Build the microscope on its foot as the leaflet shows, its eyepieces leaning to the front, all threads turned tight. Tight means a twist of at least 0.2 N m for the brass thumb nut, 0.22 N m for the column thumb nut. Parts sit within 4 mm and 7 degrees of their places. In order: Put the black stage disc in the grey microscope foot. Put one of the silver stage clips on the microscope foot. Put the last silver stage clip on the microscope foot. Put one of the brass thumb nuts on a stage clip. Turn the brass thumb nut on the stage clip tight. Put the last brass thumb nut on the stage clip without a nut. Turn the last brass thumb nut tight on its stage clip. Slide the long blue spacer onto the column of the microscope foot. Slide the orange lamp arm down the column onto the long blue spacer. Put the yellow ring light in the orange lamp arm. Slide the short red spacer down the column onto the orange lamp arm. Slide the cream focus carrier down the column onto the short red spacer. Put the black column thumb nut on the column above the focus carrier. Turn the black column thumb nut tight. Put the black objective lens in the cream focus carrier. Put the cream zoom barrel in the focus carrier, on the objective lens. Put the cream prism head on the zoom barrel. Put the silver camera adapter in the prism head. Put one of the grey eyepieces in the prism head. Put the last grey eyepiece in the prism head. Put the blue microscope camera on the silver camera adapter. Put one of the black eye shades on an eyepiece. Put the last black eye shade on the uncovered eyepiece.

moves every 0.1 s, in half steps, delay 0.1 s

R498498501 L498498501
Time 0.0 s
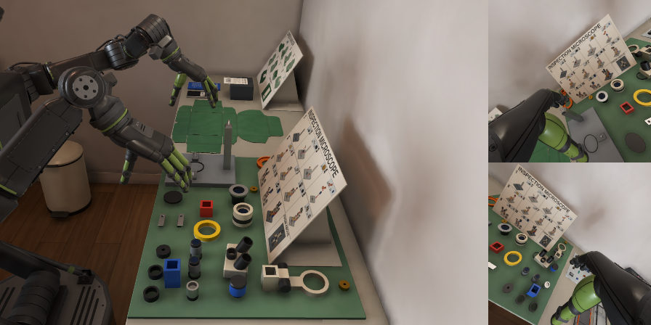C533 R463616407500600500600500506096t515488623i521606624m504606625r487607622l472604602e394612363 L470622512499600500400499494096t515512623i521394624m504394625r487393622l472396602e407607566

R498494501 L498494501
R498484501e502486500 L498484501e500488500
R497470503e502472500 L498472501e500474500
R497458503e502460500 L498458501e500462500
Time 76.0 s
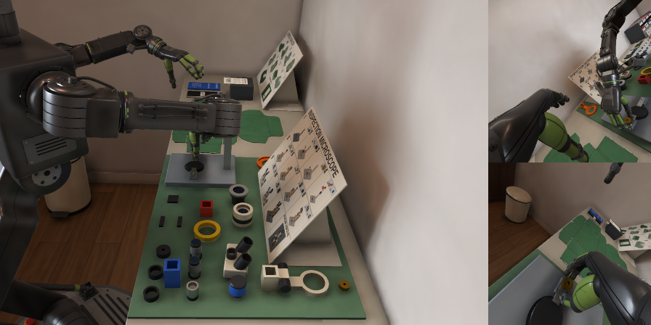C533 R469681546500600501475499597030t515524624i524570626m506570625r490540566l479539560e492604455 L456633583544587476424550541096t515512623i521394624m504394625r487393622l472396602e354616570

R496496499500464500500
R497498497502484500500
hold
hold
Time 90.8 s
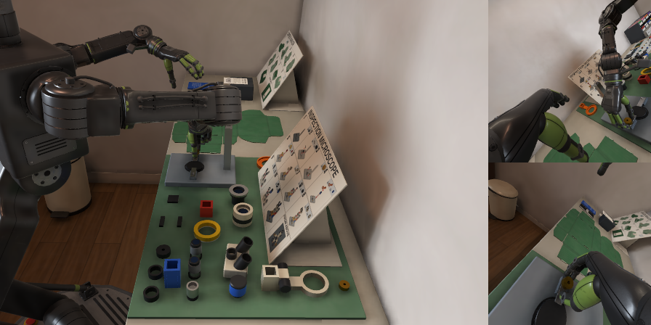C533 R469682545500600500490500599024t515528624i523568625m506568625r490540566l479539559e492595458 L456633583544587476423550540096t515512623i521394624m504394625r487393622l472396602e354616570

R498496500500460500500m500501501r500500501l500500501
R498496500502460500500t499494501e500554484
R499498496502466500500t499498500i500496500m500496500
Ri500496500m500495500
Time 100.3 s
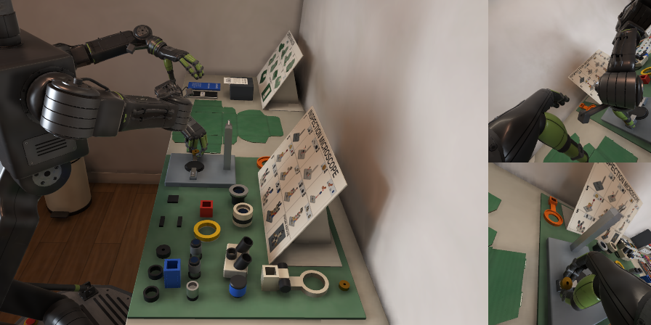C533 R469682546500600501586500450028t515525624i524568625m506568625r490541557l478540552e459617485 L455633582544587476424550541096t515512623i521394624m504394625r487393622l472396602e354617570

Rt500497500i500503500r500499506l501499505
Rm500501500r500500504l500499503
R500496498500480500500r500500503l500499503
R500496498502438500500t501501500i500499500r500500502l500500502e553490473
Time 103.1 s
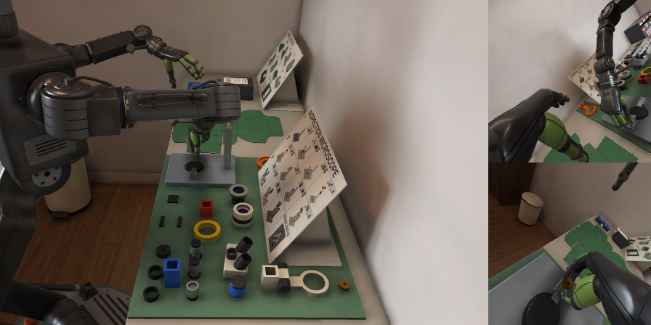C533 R469682546500600501480499598018t515531624i523564625m507564624r491540559l479540553e491594459 L455633583544587476424550540096t515512623i521394624m504394625r487393622l472396602e354617570

R499498498500540500500
R499498498500550500500
R500498498500564500500t503519493r500501499l500501499
R500498500502576500500
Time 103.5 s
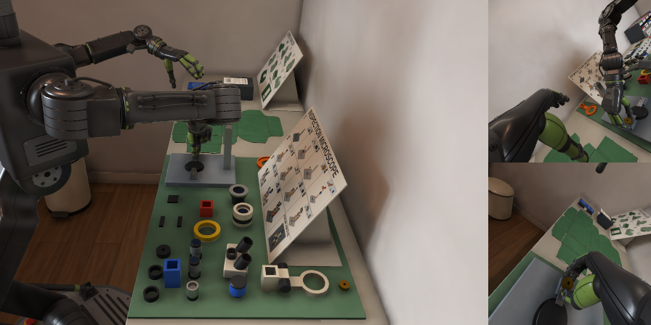C533 R469682546500600500521500598017t515532624i523564625m506563624r490541557l478541552e492600457 L456633583544587476424550541096t515512623i521394624m504394625r487393622l472396602e354617570

R500498500502588500500e479542522
R500498500500602500500t503518494i499491497r500501499l500501499
R500498500500612498500
R500496500500616498500e437536568
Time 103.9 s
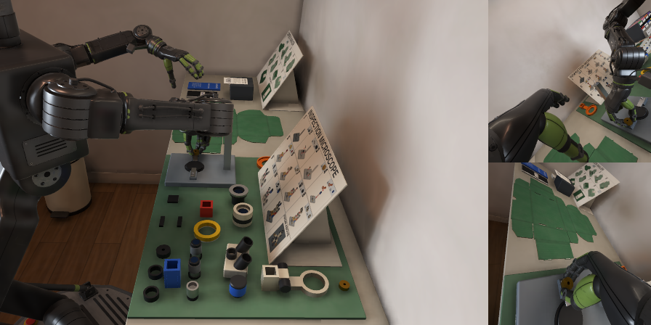C533 R469682546500600501583499556017t515531624i524564625m506563624r490542556l478542551e485610465 L455633583544587476423550540096t515512623i521394624m504394625r487393622l472396602e354617570

R500496498500614500500
R500498498500614500500e420526570
R500498498498614500500
R500496498498610500500
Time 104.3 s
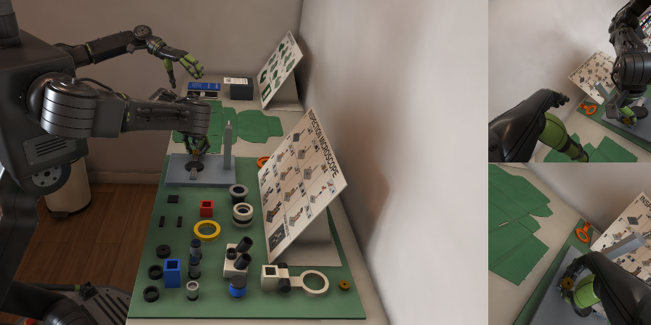C533 R469682546500600501597500476017t515531624i524564625m506563624r490542556l478542551e469616479 L455633583544587476424550540096t515512623i521394624m504394625r487393622l472396602e354617570

R499498496500584500500t501510497i499496499m500496499
R499498494500542500500t501500500i500500501m500499500
Rt500498500i500502500m500502500
Rt500496500i500504500m500504500
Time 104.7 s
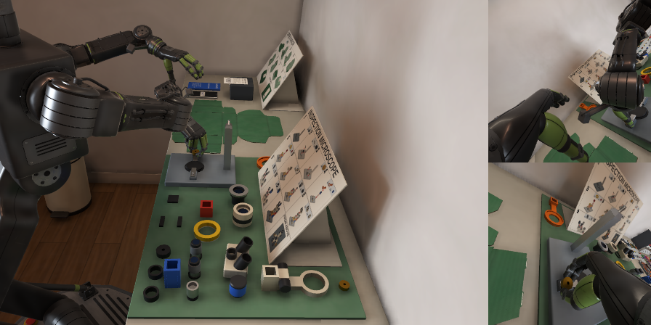C533 R469682546500600501586500449020t516529624i524565626m506564625r490542556l478542551e459617485 L455633583544587476424550540096t515512623i521394624m504394625r487393622l472396602e354617570

hold
Ri500502500
Rt500498500r500499502l500499501
Rt500498500m500502500r500499504l501498503
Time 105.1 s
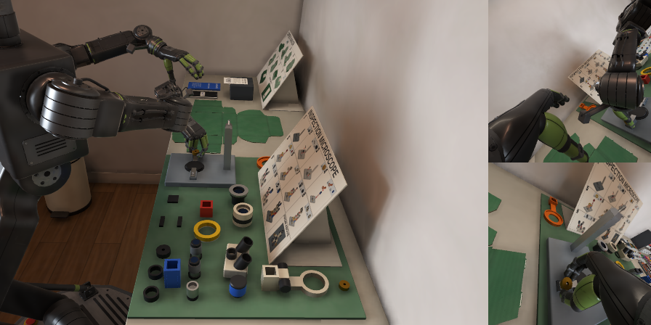C533 R469682546500600501586500450027t516526624i524568625m506567625r490542557l478542551e459617485 L455633583544587476424550541096t515512623i521394624m504394625r487393622l472396602e354617570

R500496498500476500500t499498500i500501500l501498506
R500496498500434500500r500499506l500499504e557490468
R503498497500402500500r500499505
R501498496500390500500r500499505l500500502
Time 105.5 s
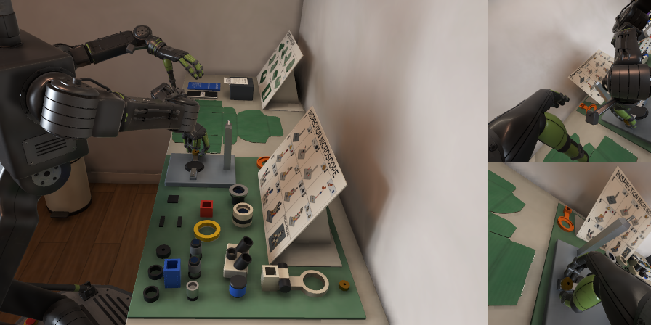C533 R469682546500600501599500490029t515525624i524569625m506569625r490540563l478540556e470615478 L455633583544587476424550540096t515512623i521394624m504394625r487393622l472396602e354617570

R499498496502388500500t500499500r500500502e578470438
R499498498502388500500r500500502
R500498498500386500500l500500502
R500498498500386500500e555464439
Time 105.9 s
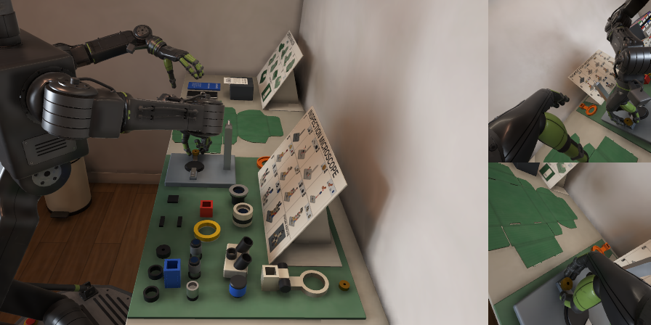C533 R469682546501600500574499567030t515524624i524569625m506569625r490540566l478540558e485609464 L455633583544587476424550541096t515512623i521394624m504394625r487393622l472396602e354617570

R500496498500394502500
R500496498500406502500l501499501e527458471
R500498498501414502500i500499500
R500498500501430502500t500502500m500499500
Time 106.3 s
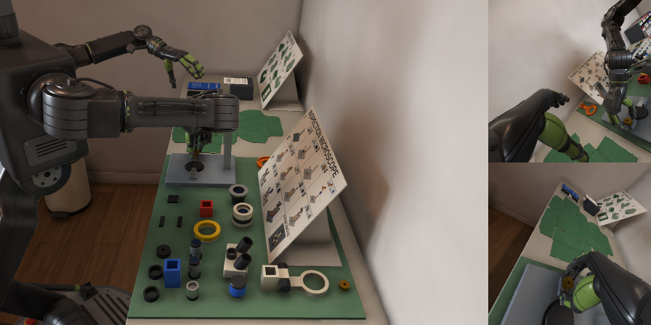C533 R468682545500600500510500599030t515524624i524569625m506569625r490540566l479539560e492600457 L456633583544587476424550541096t515512623i521394624m504394625r487393622l472396602e354617570

R501496502502448500500t501509499i499496499m500496499r500500498l500500498e495456519
R502496500500460500500t501516496i499492498m500493498r500500497l500500497
R502496500500464500500t502519495i499490498m500491497l501500497
R500496502502462500500t501515496r500500497l501501497e500536490
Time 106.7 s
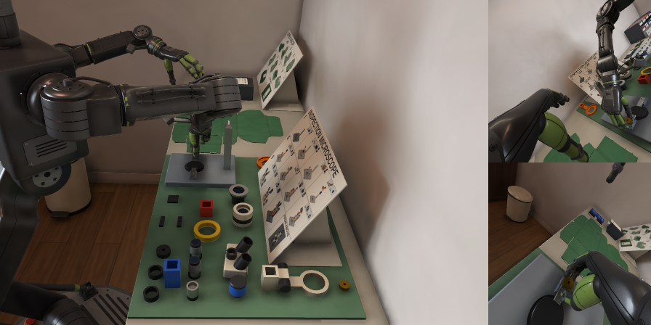C533 R469682546501600500474500596018t517531623i524565624m506564624r490540563l479539557e491593460 L455633583544587476424550541096t515512623i521394624m504394625r487393622l472396602e354617570

R498496500502462500500t498494502i500503501m501503502r500500502l500500502e503564478
R499496498501472502500t498493501m501505502l500500502
R497496497500486502500t497493501i500504501m501506502r500500502
R497496497500496500500m500503501r500500502l500500502
